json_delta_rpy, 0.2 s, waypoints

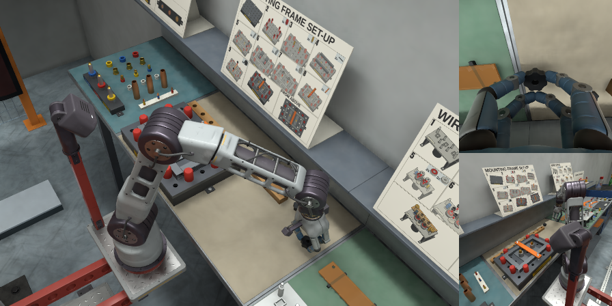R 687 -394 49, 14 -2 -99, 8 100 0, 27, tips 19 -22 146, 18 22 146, -18 5 141, -18 -6 141. Base. Camera 86 -825 1161, 40 55 -73, 81 -59 0

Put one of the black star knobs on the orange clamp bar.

{"arm": {"position": {"x": 1.1, "y": 44.5, "z": 17.8}, "rotation": {"roll": 0.1, "pitch": 0.1, "yaw": 0.0}, "grip": 0.10, "thumb": {"thumb_x": -0.2, "thumb_y": 25.6, "thumb_z": -11.5}, "index": {"index_x": 0.0, "index_y": -36.5, "index_z": -18.3}, "middle": {"middle_x": 0.0, "middle_y": -19.7, "middle_z": -11.2}, "ring": {"ring_x": 0.0, "ring_y": 19.7, "ring_z": -11.1}}}
